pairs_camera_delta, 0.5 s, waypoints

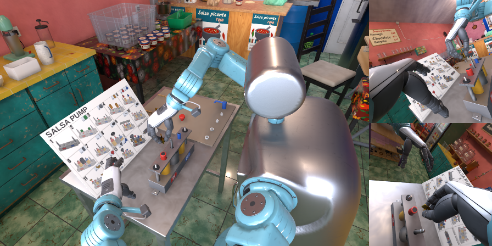R -79 55 772, 3 77 64, -97 17 -15, 8, tips 16 34 124, 21 56 125, 4 57 126. L -180 169 676, 11 19 98, 42 88 -22, 96, tips 15 12 123, 21 -106 124, 4 -106 125. Base. Camera 730, -3 -77 -63

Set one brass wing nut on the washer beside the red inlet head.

R: position x=-23 y=+71 z=-22 rotation rx=-0.4 ry=-6.1 rz=-4.5 grip=-8 thumb thumb_x=+0 thumb_y=+13 thumb_z=-4 index index_x=-1 index_y=-7 index_z=-3 middle middle_x=+0 middle_y=-6 middle_z=-2 | L: position x=+0 y=+0 z=+1 | base forward=+0 left=+0 turn_left=+0.0
